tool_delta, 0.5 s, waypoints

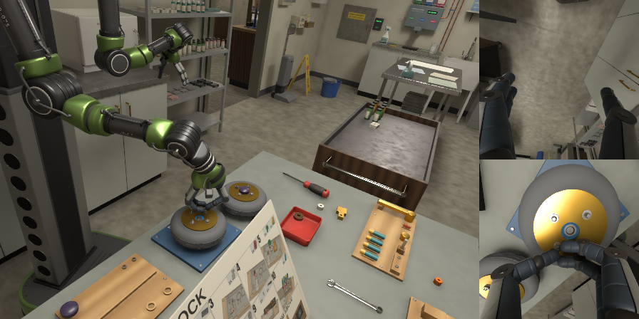R -30 571 680, -2 100 1, -98 -2 -20, 0, tips 0 -8 129, 12 10 131, -12 4 128. L -275 454 1492, 7 99 12, -92 1 40, 126, tips 0 75 145, 12 -74 147, -12 -74 147. Base. Camera 648, 6 50 86, 99 -12 0

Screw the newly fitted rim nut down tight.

R500498501502500524500t500505498i500495498m500500500 L500500500500500500500 B500500500
